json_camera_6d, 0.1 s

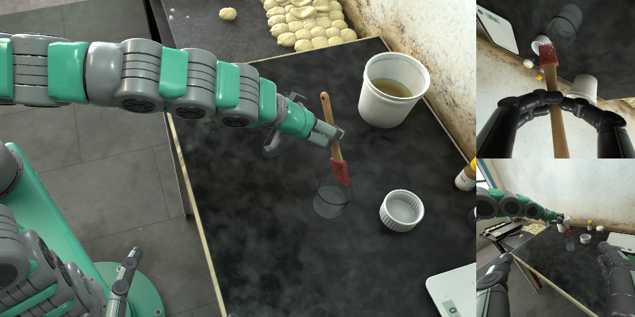R -74 170 552, 51 -51 69, 81 55 -18, 126, tips 0 -75 146, 12 74 147, -12 74 147. L 176 -51 845, 75 20 63, -48 -50 72, 2, tips 0 12 131, 12 2 127, -12 -14 132. Camera 929, 1 -55 -84
{"right": {"position": [-0.074, 0.170, 0.552], "rotation": [0.289, -0.656, -0.697, 0.813, 0.552, -0.183], "gripper": 0.126, "thumb": [0.000, -0.075, 0.146], "index": [0.012, 0.074, 0.147], "middle": [-0.012, 0.074, 0.147]}, "left": {"position": [0.176, -0.051, 0.845], "rotation": [-0.459, 0.845, 0.275, -0.479, -0.496, 0.724], "gripper": 0.002, "thumb": [0.000, 0.012, 0.131], "index": [0.012, 0.002, 0.127], "middle": [-0.012, -0.014, 0.132]}}

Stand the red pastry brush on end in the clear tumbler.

{"right": {"position": [-0.074, 0.170, 0.552], "rotation": [0.289, -0.656, -0.698, 0.813, 0.553, -0.183], "gripper": 0.126, "thumb": [0.000, -0.075, 0.146], "index": [0.012, 0.074, 0.147], "middle": [-0.012, 0.074, 0.147]}, "left": {"position": [0.176, -0.041, 0.838], "rotation": [-0.524, 0.752, 0.400, -0.393, -0.630, 0.670], "gripper": 0.000, "thumb": [0.000, 0.003, 0.125], "index": [0.012, 0.002, 0.127], "middle": [-0.012, 0.000, 0.124]}}
